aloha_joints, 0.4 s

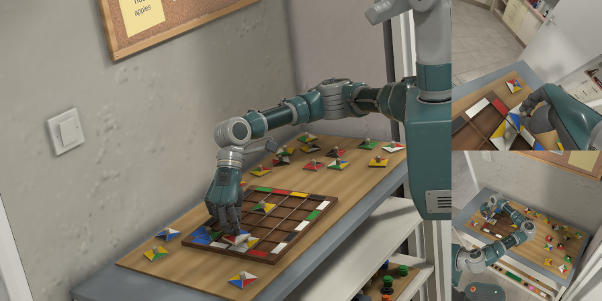R joints 76 46 -78 98 103 -62 -38, 521 -56 916, 0 1 -100, 11 99 1, 5, tips 15 36 125, 24 55 126, 7 57 126, -10 41 58, -22 42 52. Torso joints 652. Base. Camera 43 1323 1691, 30 -88 -37, -95 -26 -16
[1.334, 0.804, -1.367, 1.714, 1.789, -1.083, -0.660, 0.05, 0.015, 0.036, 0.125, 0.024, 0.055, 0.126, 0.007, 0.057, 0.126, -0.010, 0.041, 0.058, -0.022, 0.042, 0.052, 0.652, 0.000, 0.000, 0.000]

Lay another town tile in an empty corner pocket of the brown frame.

[1.283, 0.894, -1.367, 1.823, 1.882, -1.154, -0.895, 0.00, 0.016, 0.046, 0.122, 0.023, 0.051, 0.125, 0.007, 0.052, 0.124, -0.010, 0.041, 0.058, -0.022, 0.042, 0.052, 0.651, 0.000, 0.000, 0.000]
